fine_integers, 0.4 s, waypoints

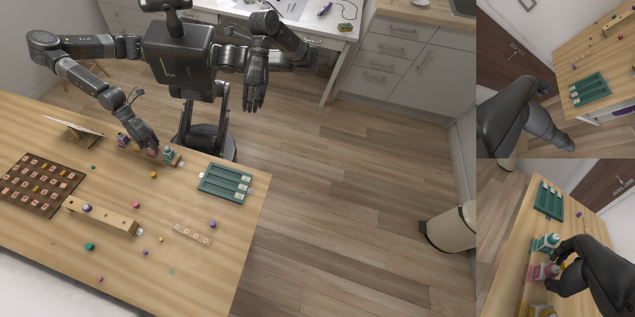R 446 -32 98, 0 0 -100, 46 89 0, 32, tips 15 23 125, 23 71 126, 6 70 125, -10 40 66, -21 39 59. L 349 352 336, 0 0 -100, -100 0 0, 96, tips 15 12 123, 21 -106 124, 4 -106 125, -13 -107 122, -28 -104 102. Base. Camera 973 409 901, -54 -7 -84, -17 98 2
44614,-3244,9770,7467,30472,30,3238,1513,2297,12452,2345,7068,12593,579,7001,12526,-971,3990,6590,-2142,3903,5925,34880,35239,33554,22214,-22204,53,9600,1505,1203,12307,2109,-10566,12423,400,-10620,12530,-1253,-10691,12154,-2813,-10437,10222,0,0,0

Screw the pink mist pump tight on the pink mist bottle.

44623,-3406,9701,-3118,31204,-44,3244,1535,2326,12456,2341,7060,12594,577,7019,12532,-974,3986,6594,-2124,3901,5864,34918,35156,33545,22207,-22205,43,9600,1505,1203,12307,2109,-10566,12423,400,-10619,12530,-1253,-10691,12154,-2813,-10436,10222,3,22,0
